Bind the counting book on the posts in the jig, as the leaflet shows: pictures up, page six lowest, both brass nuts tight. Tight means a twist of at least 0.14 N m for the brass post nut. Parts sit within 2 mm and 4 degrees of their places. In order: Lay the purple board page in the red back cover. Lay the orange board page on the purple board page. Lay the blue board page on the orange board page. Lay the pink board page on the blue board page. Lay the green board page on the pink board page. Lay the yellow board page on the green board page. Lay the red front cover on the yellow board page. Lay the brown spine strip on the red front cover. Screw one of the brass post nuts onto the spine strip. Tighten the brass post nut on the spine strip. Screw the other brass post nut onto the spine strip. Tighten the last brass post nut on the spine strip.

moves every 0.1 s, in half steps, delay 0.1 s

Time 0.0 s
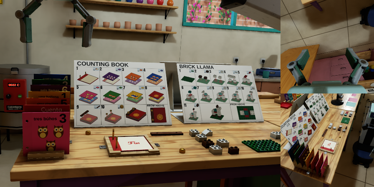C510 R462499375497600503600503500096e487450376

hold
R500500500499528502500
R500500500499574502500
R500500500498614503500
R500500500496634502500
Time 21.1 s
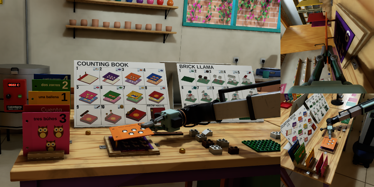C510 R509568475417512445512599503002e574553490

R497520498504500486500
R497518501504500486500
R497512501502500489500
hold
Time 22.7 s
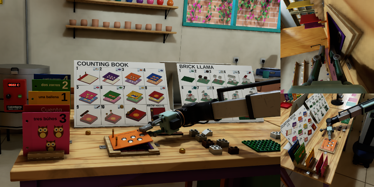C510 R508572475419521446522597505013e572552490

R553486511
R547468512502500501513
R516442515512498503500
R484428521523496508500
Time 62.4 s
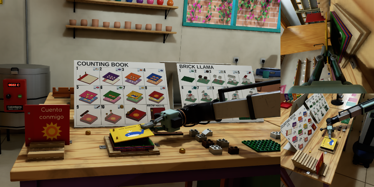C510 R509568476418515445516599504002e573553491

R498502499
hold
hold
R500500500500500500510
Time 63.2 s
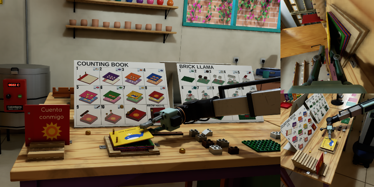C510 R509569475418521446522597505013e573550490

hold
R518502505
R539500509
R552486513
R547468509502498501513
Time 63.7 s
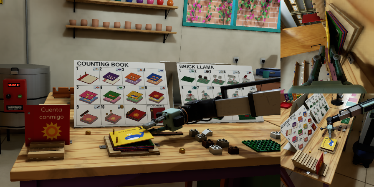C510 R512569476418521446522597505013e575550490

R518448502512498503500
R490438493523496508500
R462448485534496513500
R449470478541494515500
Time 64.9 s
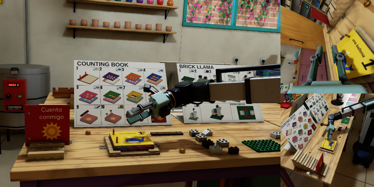C510 R495556469416533457499578562026e564534480

R442492476546496518500
R443494477544496517500
R443494477544496517500
R442494478545494515500
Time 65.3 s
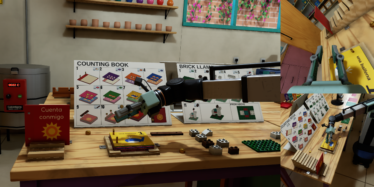C510 R485555465414536464490558581026e556531473

R441492477547494517500
R442492478547494517500
R442492478544496517500
R441492477544496517500
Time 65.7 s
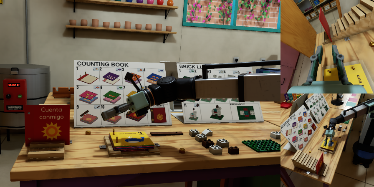C510 R475554461412537470482532593026e548530467

R434496476544496517500
R427500473542494516500
R425508476531496511500
R428514479517498507500
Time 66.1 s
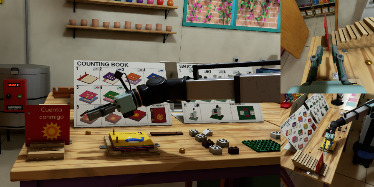C510 R463553457409535477477505597026e539530461

R451514487
R476508493502500501500
hold
hold
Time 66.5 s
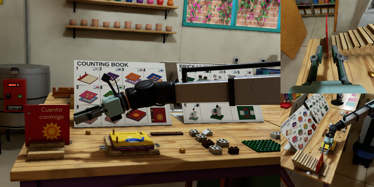C510 R455555455409534478477500597026e530532458

R483508496
R464514493
R448520487
R450518488
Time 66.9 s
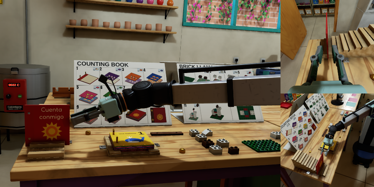C510 R452557454409534478477500597026e528533457

R467512492
hold
R497502498
R501500498500500500474
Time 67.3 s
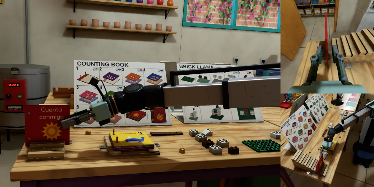C510 R446559453409534478477500597026e522535456

hold
hold
hold
hold
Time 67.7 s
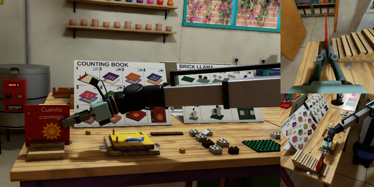C510 R447559453409534478477500597003e522535456

hold
R516482506
R537464510
R573454517
R602460524
R620468529
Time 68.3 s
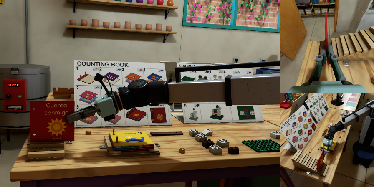C510 R452554454409534478477500597003e527531457

R626472531
R626472531498500499500
R623476529494500498500
R599486528482502495500
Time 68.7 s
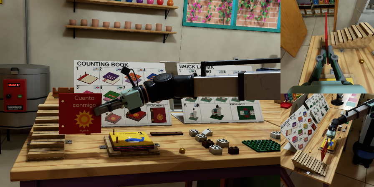C510 R473549459409534478477500597003e547526460

R571498523469502492500
R544508520460502488500
R531514518457502486500
R526516515454502486500
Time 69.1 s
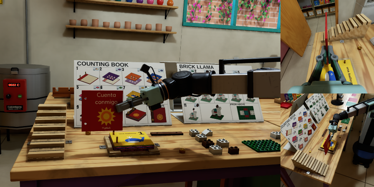C510 R488548463410535474478515596003e560525465

R524516514454502486500
R523516513456502487500
R524514514457504486500
R524514514457504486500
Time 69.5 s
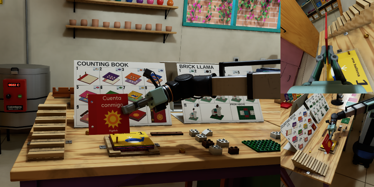C510 R492550466412533466482543589003e563528472

R524514514455502485500
R524514514456502487500
R523514515456502487500
R524514514456502487500
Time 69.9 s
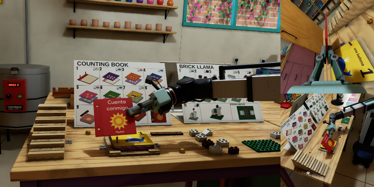C510 R496553468414531459488566575003e565531477

R524514514457502486500
R524514514457502486500
R524514514455502485500
R523514515454504486500
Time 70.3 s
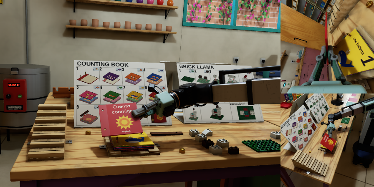C510 R501555471416526453495584555003e568536482

R525514517454504486500
R524514514456504487500
R524514514457502486500
R523516515458502487500
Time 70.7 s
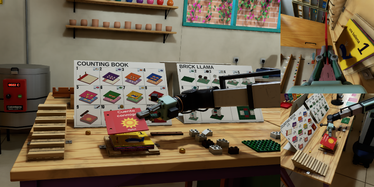C510 R505558473417519448503595530003e571541487

R522520514460502488500
R515532510469502492500
R510542507482502495500
R503534502492500497500
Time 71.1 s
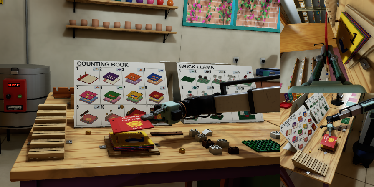C510 R509561475417512446511599506003e574548490

hold
hold
hold
R500500500
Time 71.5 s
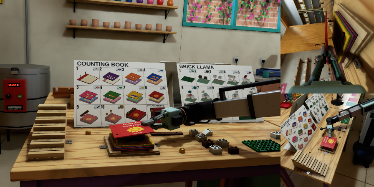C510 R509566476417511445512599503003e574552491

hold
R500506500
R500512500
R500516500501500496500
R500514500503500492500
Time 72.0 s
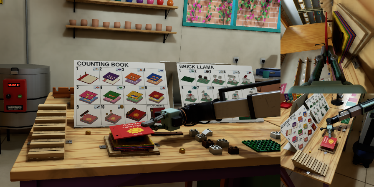C510 R509567476417512445512599503003e574552491

R498508499503500488500
R498504499503500488500
R497502501502500489500
hold
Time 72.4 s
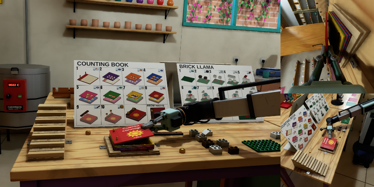C510 R509568476418518445518598505003e573551491

hold
R500500500
hold
R500500500500500500510
R500500500500500500507
hold
